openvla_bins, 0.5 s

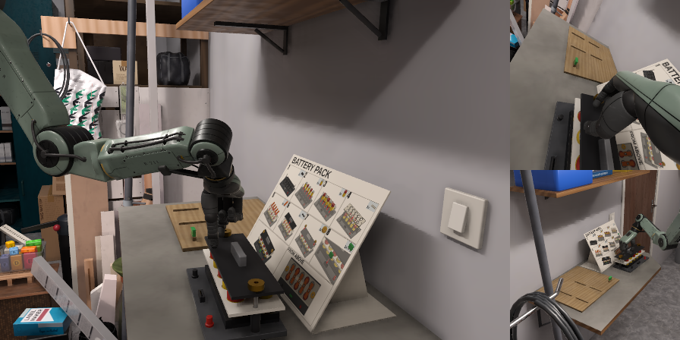R -84 148 929, -2 98 21, 16 -20 97, 23, tips 20 26 149, 20 84 149, 8 53 90, -13 49 80. Base. Camera 453, 2 -98 -20

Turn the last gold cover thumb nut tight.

132 121 161 128 128 128 52 128 128 128 128 129 129 128 128 128 128 128 128 128 128 128
